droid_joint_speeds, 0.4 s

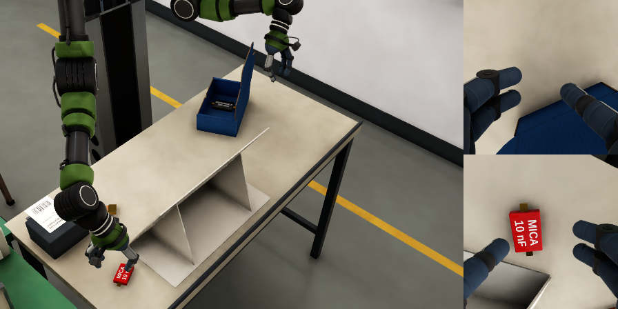R joints 38 25 54 38 -70 100, 540 -503 869, -5 0 -100, -85 -52 4, 57, tips 0 -38 146, 12 37 146, -12 37 147. L joints 26 -9 118 44 -112 76, 410 285 1007, 21 0 -98, 0 -100 0, 35, tips 0 26 146, 12 -25 147, -12 -25 147. Torso joints 784. Base. Camera 1246 -901 2012, -47 55 -69, 73 69 5

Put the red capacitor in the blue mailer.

[-0.06, 0.00, -0.13, 0.02, 0.20, -0.04, 0.54, 0.000, 0.000, 0.000, 0.000, 0.000, 0.000, 0.000, 0.000, 0.000, 0.00, 0.00, 0.00, 0.00, 0.00, 0.00, 0.73, 0.000, 0.000, 0.000, 0.000, 0.000, 0.000, 0.000, 0.000, 0.000, 0.000, 0.000, 0.000, 0.000]
